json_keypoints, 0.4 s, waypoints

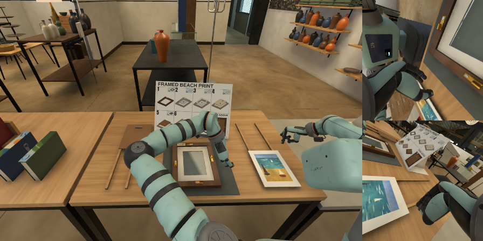R 632 -164 72, -4 25 -97, 77 62 13, 0, tips 18 37 68, 15 40 105, 5 37 62. L 494 125 81, 33 -51 -80, 94 22 24, 29, tips 12 -19 104, 18 -60 105, 3 -61 105. Base. Camera 6 293 632, 81 5 -59, 7 -100 1
{"right": {"points": [636.7, -193.9, 188.6, 623.9, -170.5, 71.2, 639.3, -158.0, 73.7], "thumb": [17.6, 36.9, 67.6], "index": [14.6, 40.1, 104.6], "middle": [5.3, 36.6, 62.4]}, "left": {"points": [455.3, 186.2, 176.5, 517.3, 130.7, 86.6, 471.4, 120.0, 74.7], "thumb": [12.5, -19.1, 104.4], "index": [17.5, -60.0, 105.4], "middle": [3.2, -60.7, 105.5]}, "base": [0.0, 0.0, 0.000]}

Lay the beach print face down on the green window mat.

{"right": {"points": [614.6, -193.4, 183.9, 599.9, -171.4, 66.5, 614.7, -158.3, 68.8], "thumb": [18.2, 37.3, 67.9], "index": [14.7, 40.7, 104.9], "middle": [5.3, 36.6, 62.3]}, "left": {"points": [447.4, 137.5, 171.3, 514.4, 100.4, 75.7, 474.3, 71.3, 71.7], "thumb": [12.3, -18.3, 104.5], "index": [17.5, -60.4, 105.5], "middle": [3.2, -61.0, 105.5]}, "base": [-0.1, 0.1, 0.000]}
